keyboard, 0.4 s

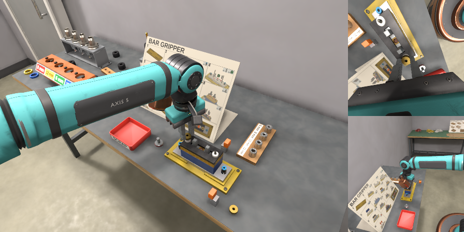R -5 543 498, 0 100 0, -84 0 -54, 22. Camera 666, -6 68 73, 100 9 0

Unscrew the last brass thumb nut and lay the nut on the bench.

> q48 x22
